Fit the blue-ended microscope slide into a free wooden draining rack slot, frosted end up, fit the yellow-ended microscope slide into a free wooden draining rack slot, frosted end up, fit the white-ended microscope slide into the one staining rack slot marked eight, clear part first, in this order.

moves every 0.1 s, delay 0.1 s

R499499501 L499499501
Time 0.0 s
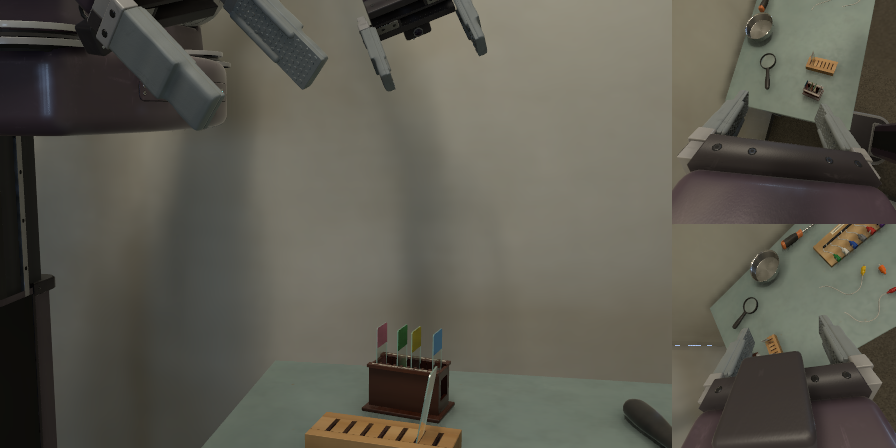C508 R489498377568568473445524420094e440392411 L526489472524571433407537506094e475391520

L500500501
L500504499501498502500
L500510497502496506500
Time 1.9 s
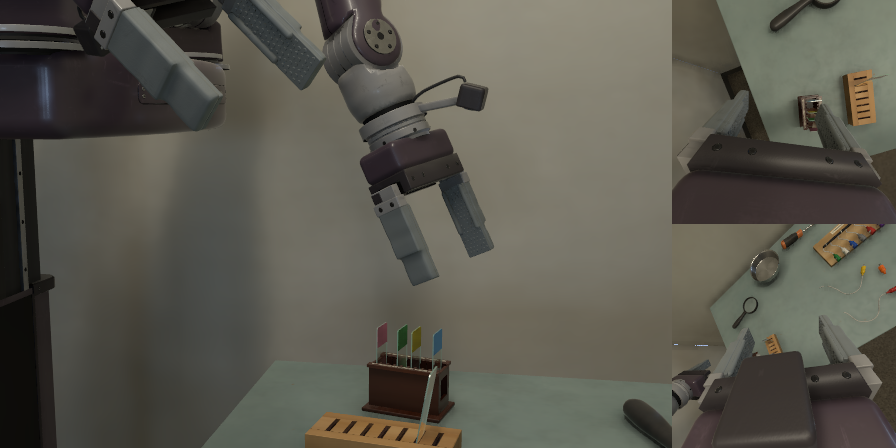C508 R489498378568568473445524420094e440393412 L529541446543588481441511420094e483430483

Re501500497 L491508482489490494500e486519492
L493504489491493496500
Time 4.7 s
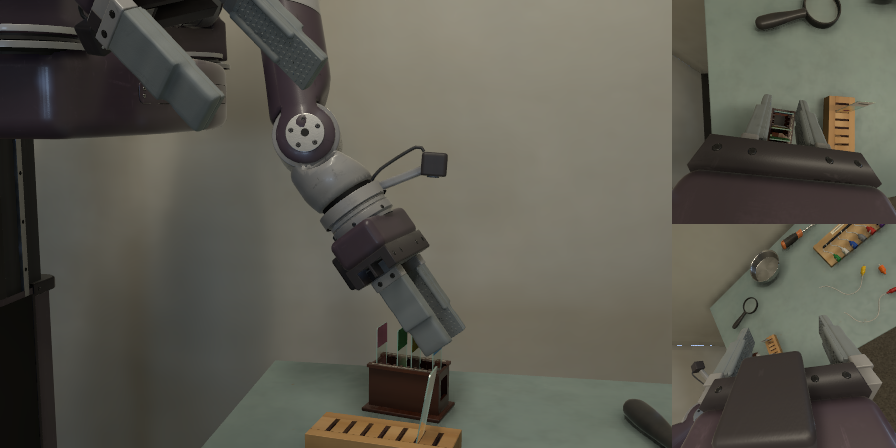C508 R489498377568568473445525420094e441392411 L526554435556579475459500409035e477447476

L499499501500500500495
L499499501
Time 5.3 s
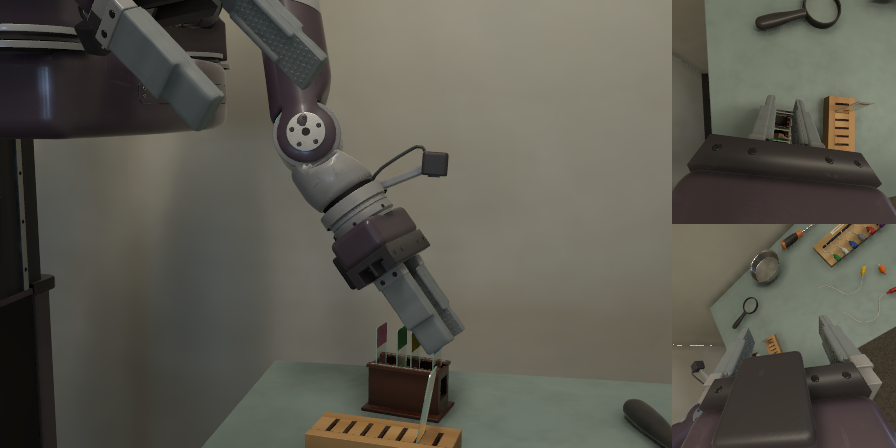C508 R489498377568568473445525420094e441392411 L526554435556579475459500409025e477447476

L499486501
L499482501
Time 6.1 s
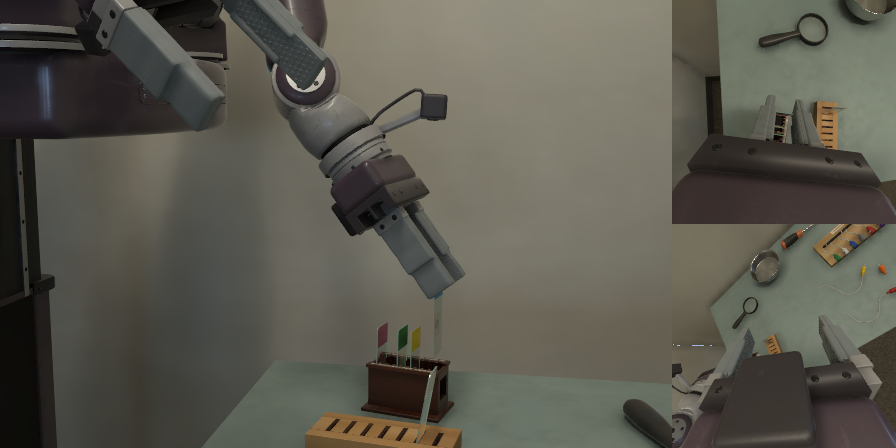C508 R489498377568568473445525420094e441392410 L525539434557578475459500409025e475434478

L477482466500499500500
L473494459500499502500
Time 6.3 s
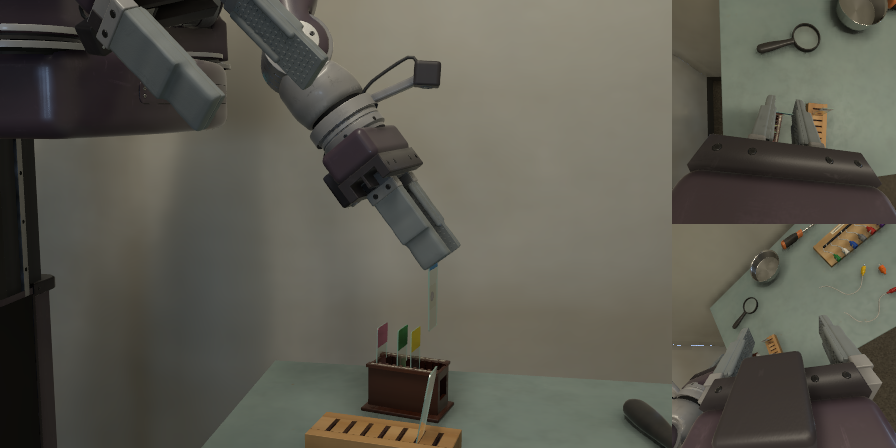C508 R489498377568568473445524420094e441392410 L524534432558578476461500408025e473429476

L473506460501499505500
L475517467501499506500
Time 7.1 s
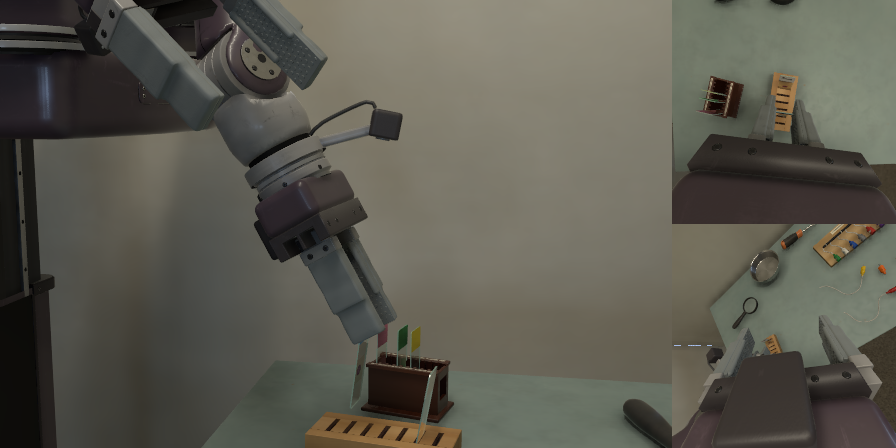C508 R489498377568568473445524420094e441392411 L507546411547587484467501406025e468440459

L499501502
hold
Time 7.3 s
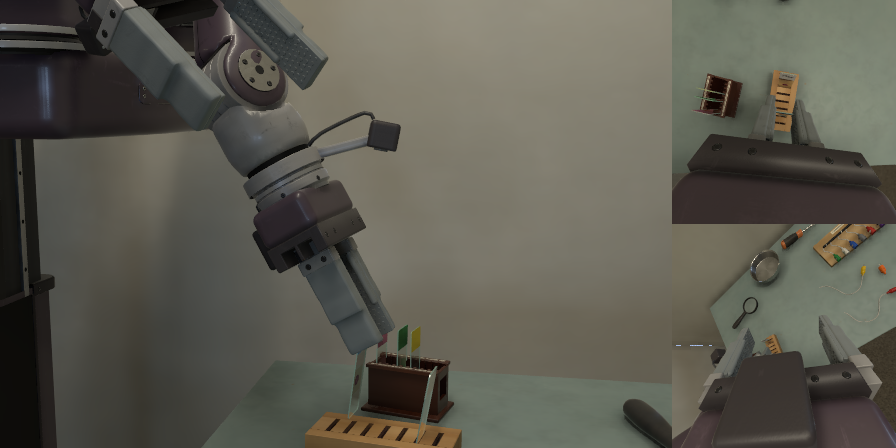C508 R489498377568568473445524420094e441392411 L507547411547586484467501406025e468441459

hold
hold
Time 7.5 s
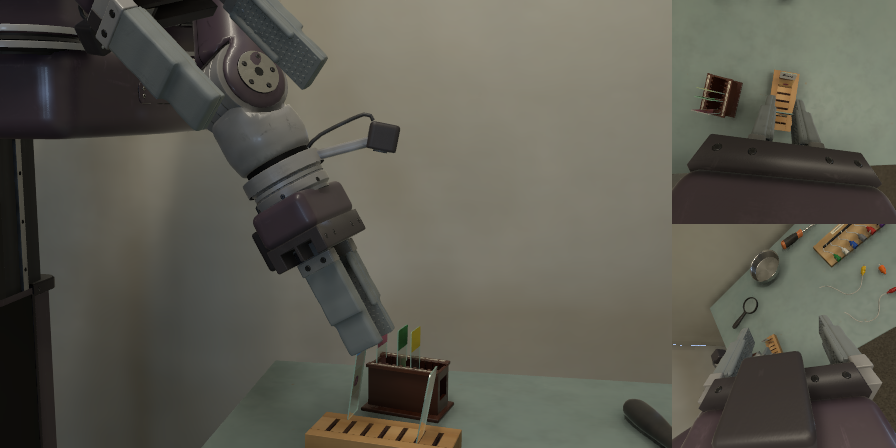C508 R489498377568568473445525420094e441392411 L507547411547586484466500406025e468441459

L500500501
hold
hold
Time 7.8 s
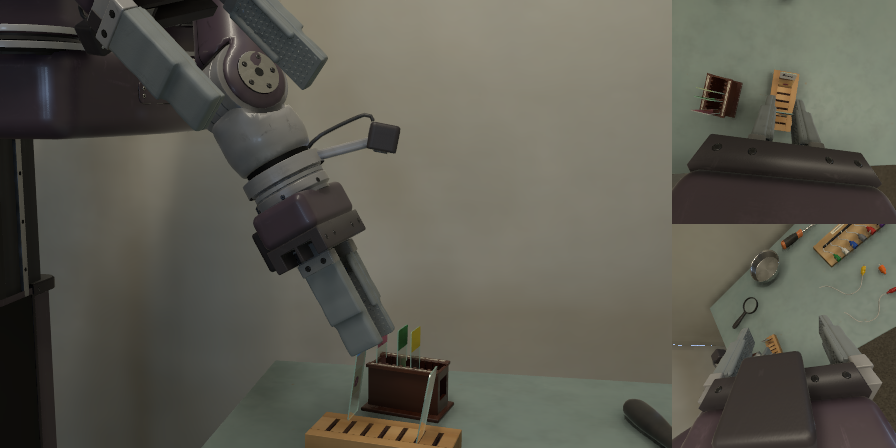C508 R489498377568568473445525420094e441392411 L507547411547586484466501406025e468441459

hold
L499502500
L498504500500500501500
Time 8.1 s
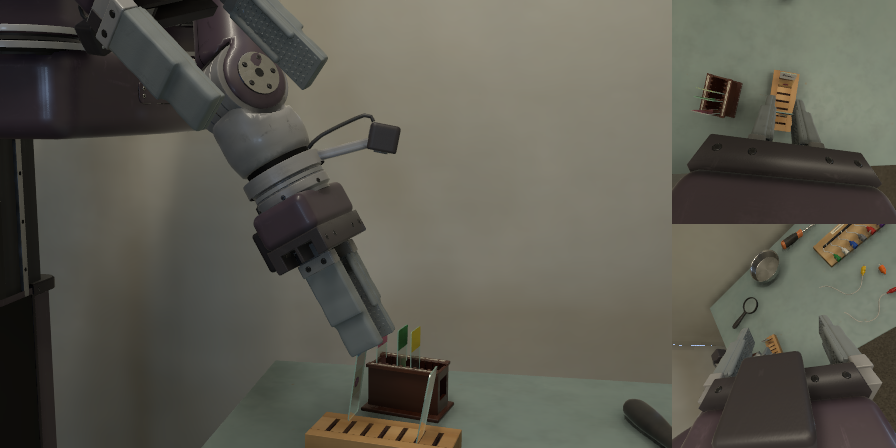C508 R489498377568568473445525420094e441392411 L507547411547586484466500406025e468441459

L498505500
L499504501
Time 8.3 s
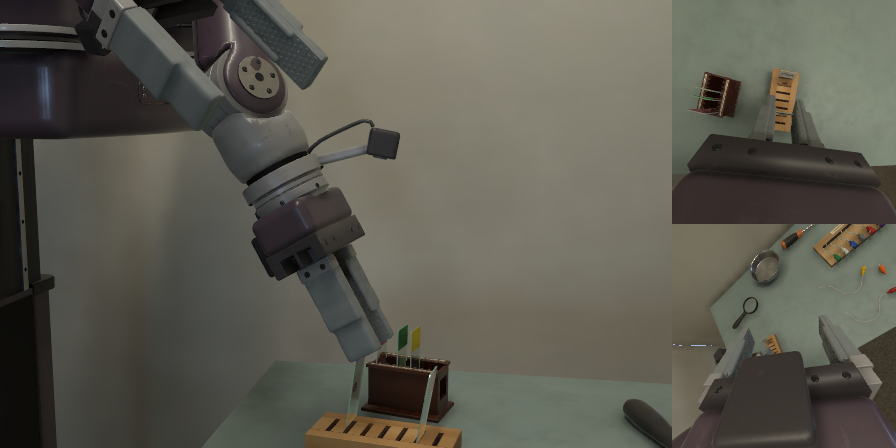C508 R489498377568568473445525420094e441392411 L507549411547587484467500406025e468442458

L499504501
L499504502
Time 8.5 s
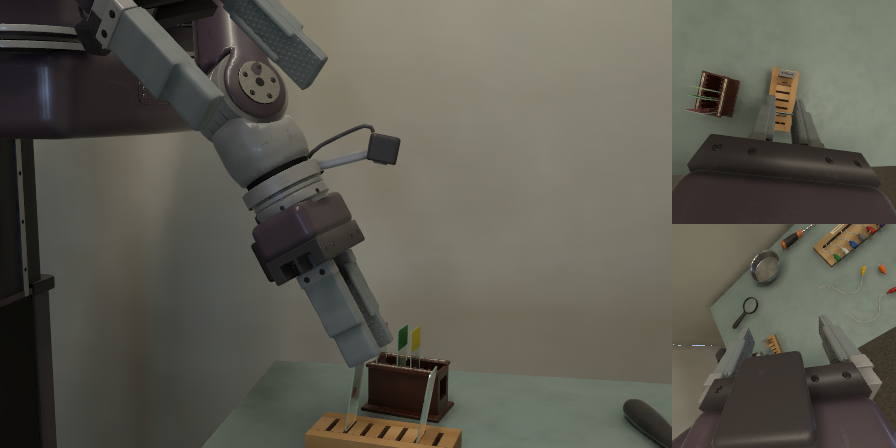C508 R489498377568568473445525420094e441392411 L507550410547587484467500406025e468443458

L499505502
L498507502
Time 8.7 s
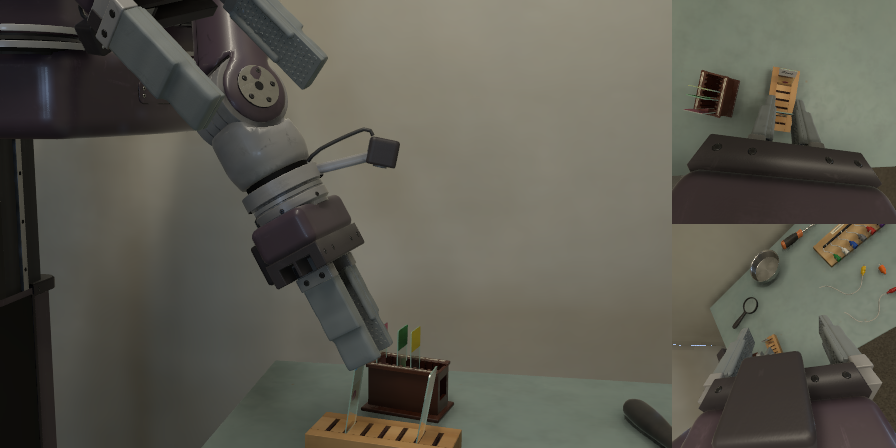C508 R489498377568568473445524420094e441392411 L507551411547587484467500406025e468444458

L499507501
L499506501
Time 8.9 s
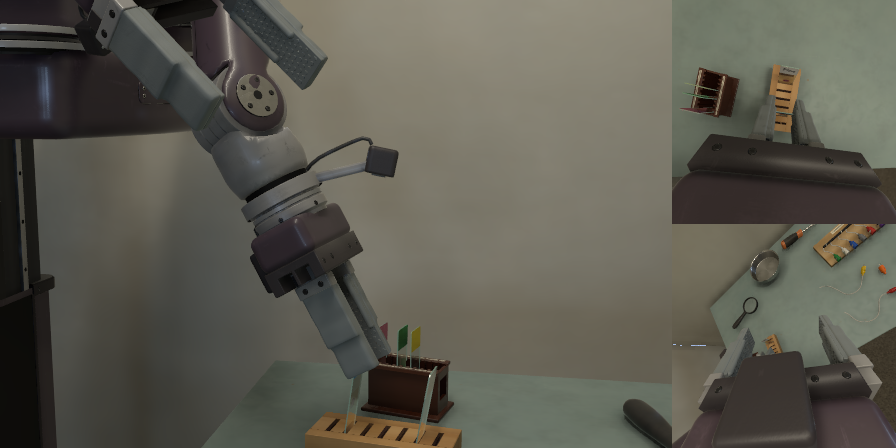C508 R489498377568568473445525420094e441392411 L506552411547587484467500406025e468445458

L499505502
L499503502
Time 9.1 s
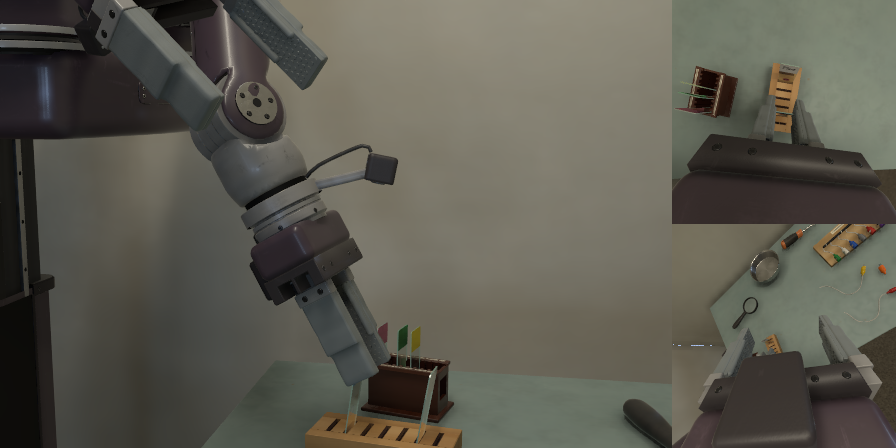C508 R489498377568568473445525420094e441392411 L506554411547587484466500406025e468446457

hold
hold
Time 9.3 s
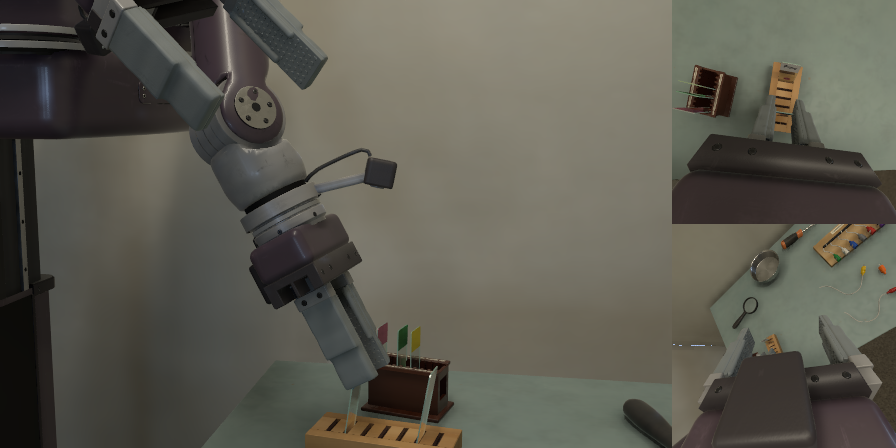C508 R489498377568568473445525420094e441392411 L506554411547587484467500406025e468447457

L499500501500500500515
hold
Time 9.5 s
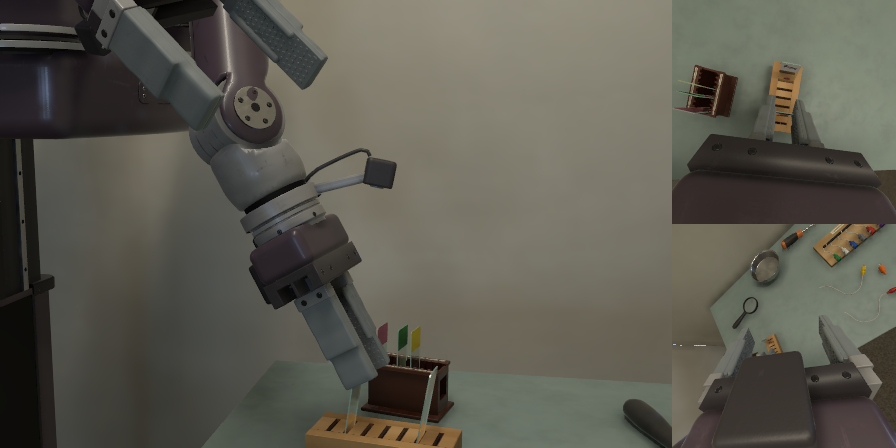C508 R489498377568568473445525420094e441392411 L506554411547587484467500406031e468447457

hold
hold
L501494501
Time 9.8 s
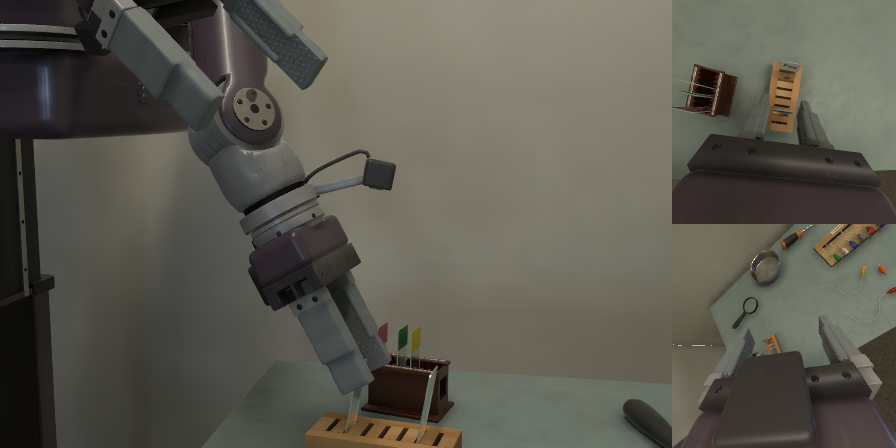C508 R489498377568568473445525420094e441392411 L506555411547587484467500406040e468447457

L502487500
L503479501499501498500
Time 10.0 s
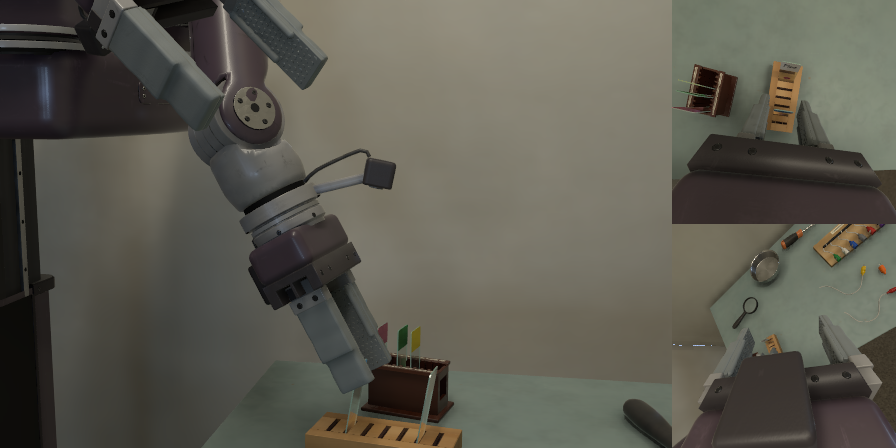C508 R489498377568568473445525420094e441392411 L506555411547587484467500406040e468447457

L506473503499502496500
L511474512499503494500
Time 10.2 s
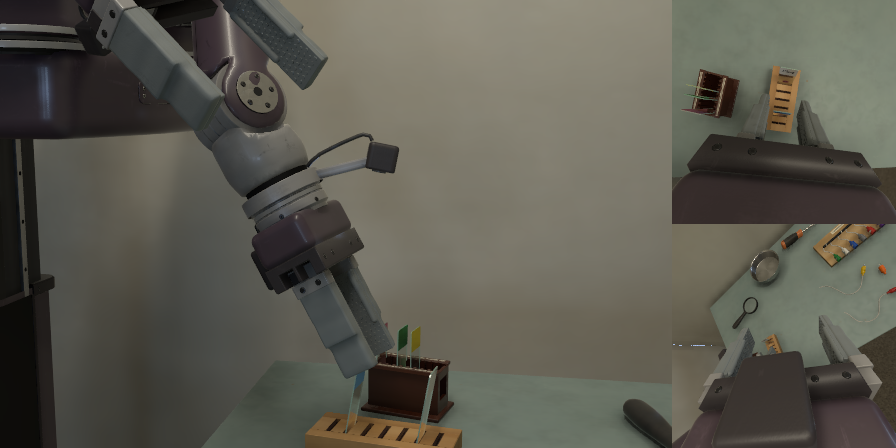C508 R489498377568568473445525420094e441392411 L507550411548586483466500406040e468443458

L516481526500503492500
L520489538500503492500
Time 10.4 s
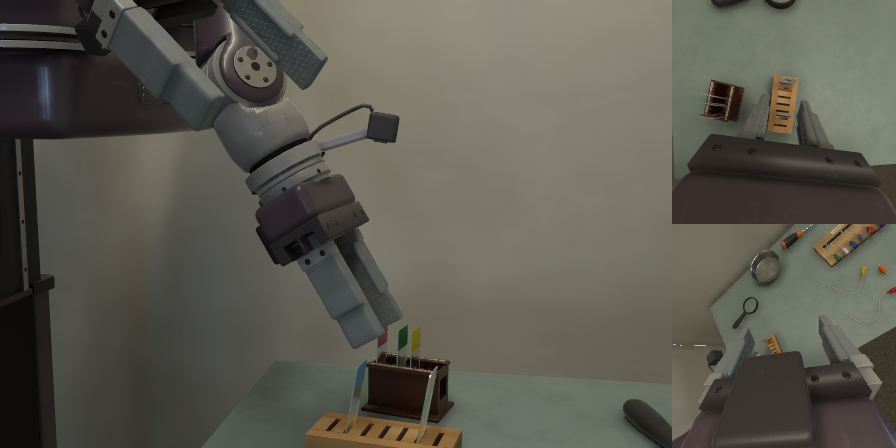C508 R489498377568568473445525420094e441392411 L509544412551584481464501407040e468439461

L522495543500503494500
L521500542499502496500
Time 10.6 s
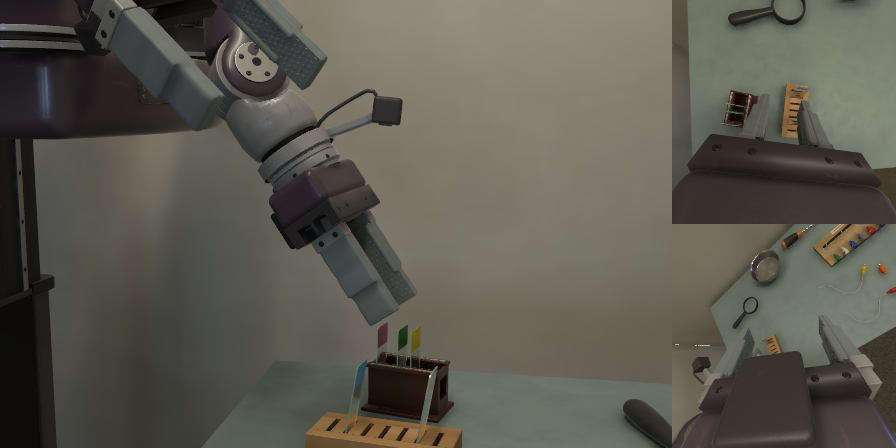C508 R489498377568568473445525420094e441392411 L513542420555581480462503408040e469436466

L518506539497501498500
L513510529497501500500
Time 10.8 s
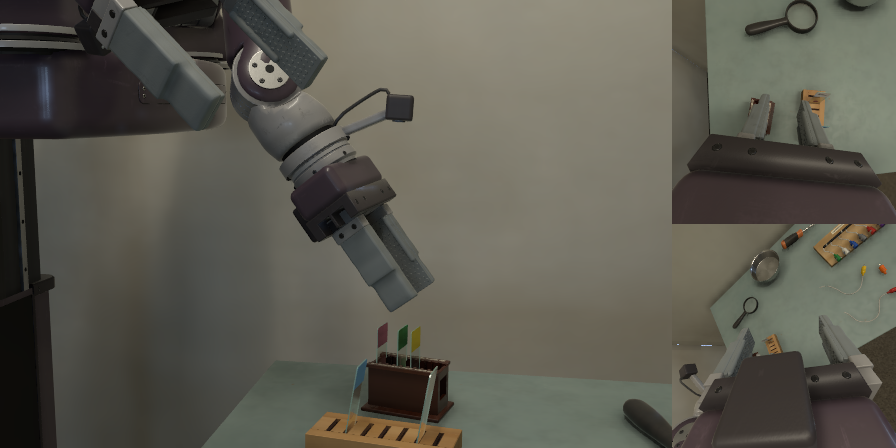C508 R489498377568568473445525420094e441392411 L518542429557579478460504408040e471435472

L506512516498501501500
L502510506499501501500
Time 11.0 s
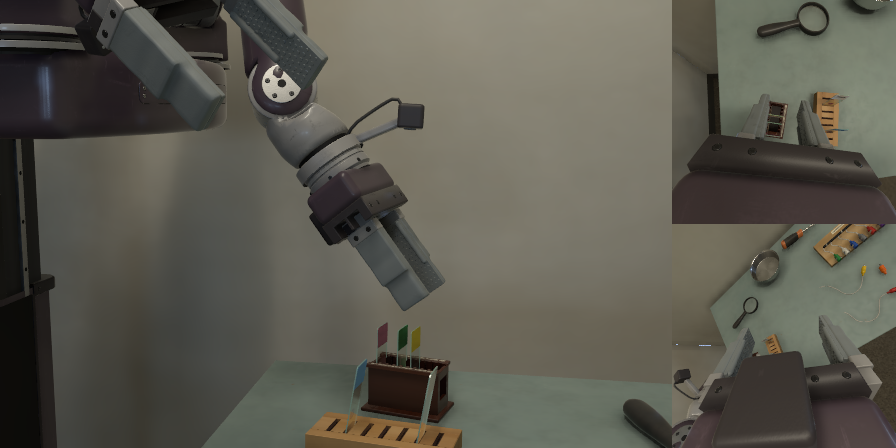C508 R489498377568568473445525420094e441392411 L521544435557579476459501409040e473437477

L500505502
L499502501
